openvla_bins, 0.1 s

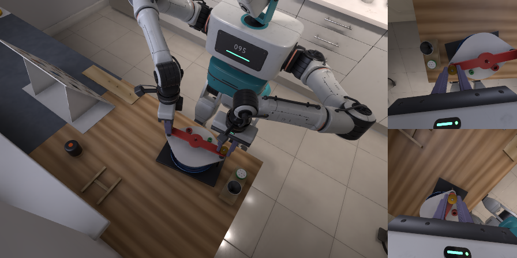R -92 -9 807, -8 54 84, 8 -84 54, 27. L 109 74 774, -8 53 84, -88 -44 19, 27. Base. Camera 1647, 8 -53 -84

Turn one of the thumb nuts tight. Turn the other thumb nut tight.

128 128 128 124 152 166 36 128 128 128 124 152 166 36 128 128 128
